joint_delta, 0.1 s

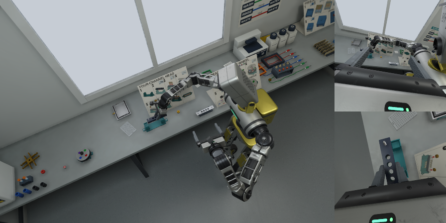R joints 42 56 -37 97 -127 74 25, 548 -347 160, 51 2 -86, 3 -100 0, 30. L joints 72 38 -15 108 -56 82 -11, 347 97 559, -5 -97 -25, -100 5 3, 110. Torso joints 456. Base. Camera 574 610 1629, -7 -55 -83, -93 33 -15

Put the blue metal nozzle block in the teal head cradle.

R502445473431461456477471 L500500501501500500500500 B500500500
